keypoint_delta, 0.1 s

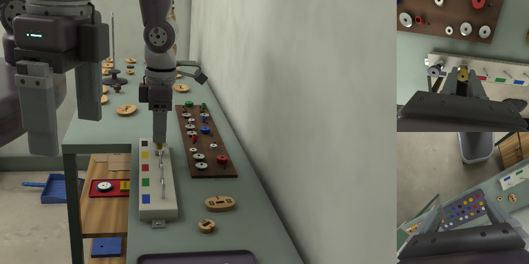R -137 178 422, 0 100 0, 20 0 98, 94. L -69 364 837, -1 100 0, 8 0 -100, 27. Base. Camera 442, 2 39 92, 100 -5 0

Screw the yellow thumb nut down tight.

R501500500499500500499500500 L501501500527500496471499503 B500500500
